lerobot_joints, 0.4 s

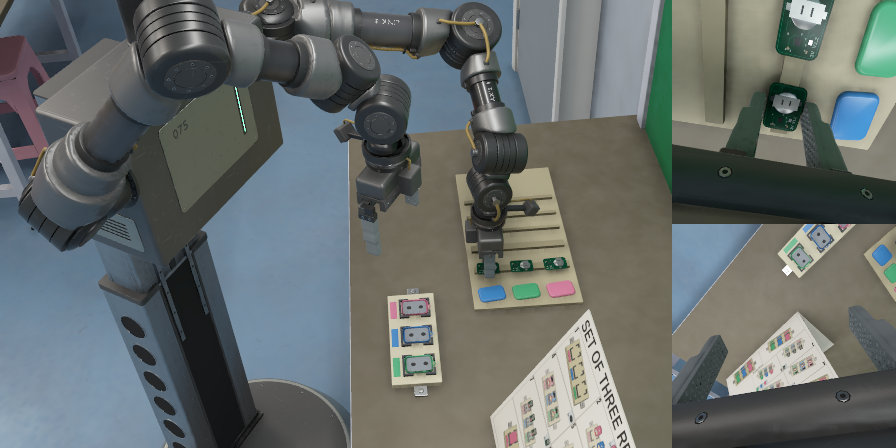R joints 143 -8 -131 102 -32 42 -157, 457 8 421, 0 0 -100, 0 100 0, 110. L joints 74 43 -112 94 -58 -14 -11, 467 335 26, 0 0 -100, 48 -88 0, 33. Torso joints 843. Camera 986 -834 1349, -44 59 -68, 85 52 -11
{"right_j1.pos": 142.7, "right_j2.pos": -7.9, "right_j3.pos": -130.9, "right_j4.pos": 101.7, "right_j5.pos": -31.6, "right_j6.pos": 42.5, "right_j7.pos": -157.2, "right_grip.pos": 100, "left_j1.pos": 74.2, "left_j2.pos": 42.9, "left_j3.pos": -111.8, "left_j4.pos": 94.2, "left_j5.pos": -57.9, "left_j6.pos": -13.7, "left_j7.pos": -11.5, "left_grip.pos": 30, "t1.pos": 843.1}

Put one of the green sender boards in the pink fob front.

{"right_j1.pos": 142.7, "right_j2.pos": -7.9, "right_j3.pos": -130.9, "right_j4.pos": 101.7, "right_j5.pos": -31.6, "right_j6.pos": 42.4, "right_j7.pos": -157.2, "right_grip.pos": 100, "left_j1.pos": 74.7, "left_j2.pos": 43.2, "left_j3.pos": -111.6, "left_j4.pos": 95.3, "left_j5.pos": -58.6, "left_j6.pos": -13.8, "left_j7.pos": -10.8, "left_grip.pos": 26, "t1.pos": 843.2}
